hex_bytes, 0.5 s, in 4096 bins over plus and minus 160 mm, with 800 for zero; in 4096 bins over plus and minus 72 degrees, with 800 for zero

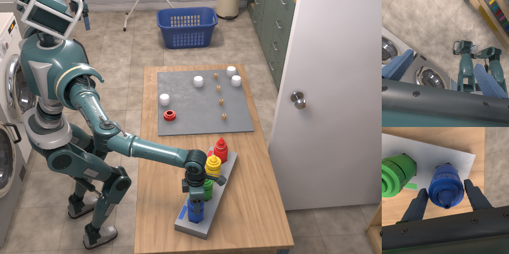R 15 1095 801, 1 100 0, 8 0 -100, 66. L -548 940 1797, 1 100 0, 55 0 -83, 110. Base. Camera 2017, 0 68 73, 100 0 0

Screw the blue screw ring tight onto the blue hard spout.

7FD8037FC7FE7FF18765D800800800800800800000800800800
